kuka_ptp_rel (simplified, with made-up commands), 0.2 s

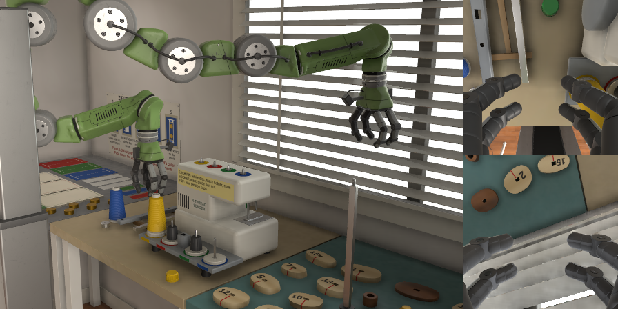R joints 32 63 19 21 143 120 38, 643 -528 332, 10 0 -99, 34 94 4, 54, tips 18 -35 135, 18 35 134, -18 34 134, -18 -35 135. L joints -32 -35 55 87 130 136 -110, 334 36 143, 0 -1 -100, -2 -100 1, 43, tips 18 30 147, 18 -30 147, -18 -30 146, -18 30 147. Torso joints 836. Base. Camera -566 -1278 606, 67 71 -22, 73 -68 1

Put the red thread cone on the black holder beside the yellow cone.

R: PTP_REL {A1 0.00, A2 -0.22, A3 0.27, A4 0.07, A5 -0.09, A6 0.16, A7 -0.08}
L: PTP_REL {A1 1.97, A2 1.70, A3 -3.45, A4 -0.13, A5 1.96, A6 -3.06, A7 5.33}
L: GRIP(43.0)
